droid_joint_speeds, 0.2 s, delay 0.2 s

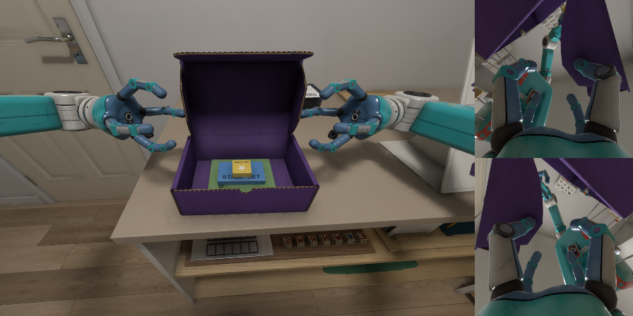R joints 31 32 -30 67 -43 89 5, 420 -142 162, -30 95 7, -93 -31 22, 71, tips 0 -45 123, 40 0 123, 0 40 123, -40 0 123. L joints 40 42 -56 71 -21 76 -8, 417 123 164, -28 -96 6, 94 -29 -20, 75, tips 0 47 123, 42 0 123, 0 -42 123, -42 0 123. Torso joints 505. Base. Head 0 41. Camera 160 0 306, 75 0 -66, 0 -100 0

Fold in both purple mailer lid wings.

[-0.08, 0.07, -0.10, 0.10, 0.45, -0.28, 1.14, 0.26, 0.000, -0.016, 0.002, 0.015, 0.000, 0.000, 0.000, 0.021, 0.000, -0.016, 0.000, 0.000, -0.01, 0.04, -0.12, 0.05, 0.49, -0.09, 1.05, 0.27, 0.000, 0.013, -0.005, 0.014, 0.000, 0.000, 0.000, -0.014, 0.000, -0.015, 0.000, 0.000, 0.000, 0.000, 0.000, 0.00, 0.00, 0.00]
